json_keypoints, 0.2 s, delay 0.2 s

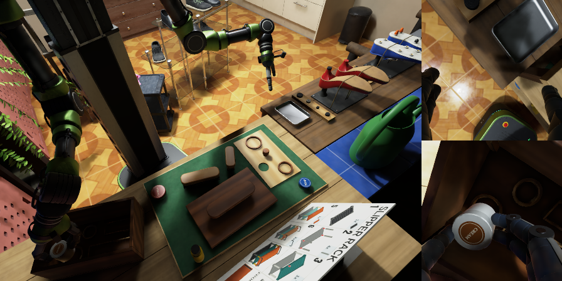R 411 -463 90, -2 -15 -99, -3 99 -15, 43, tips 0 -53 145, 12 8 146, -12 6 145. L 402 590 88, 31 3 -95, 52 -84 15, 126, tips 0 75 145, 12 -74 147, -12 -74 147. Base. Camera 899 -265 780, -50 42 -76, 71 70 -8
{"right": {"points": [413.2, -445.2, 208.7, 412.1, -494.3, 94.9, 410.2, -432.3, 85.4], "thumb": [0.0, -52.9, 144.9], "index": [11.5, 7.6, 145.8], "middle": [-11.5, 6.2, 145.4]}, "left": {"points": [365.0, 587.3, 202.2, 439.9, 528.8, 98.8, 364.3, 652.0, 77.4], "thumb": [0.0, 75.2, 145.4], "index": [11.5, -74.1, 146.5], "middle": [-11.5, -74.1, 146.5]}, "base": [0.0, 0.0, 0.000]}

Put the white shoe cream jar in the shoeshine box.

{"right": {"points": [412.4, -444.3, 166.0, 411.4, -486.1, 51.0, 410.0, -438.9, 43.8], "thumb": [0.0, -38.7, 145.1], "index": [11.5, -3.2, 140.9], "middle": [-11.5, -4.6, 140.3]}, "left": {"points": [364.7, 587.4, 202.3, 439.8, 528.8, 98.9, 364.2, 652.0, 77.5]}, "base": [-0.1, 0.0, 0.000]}
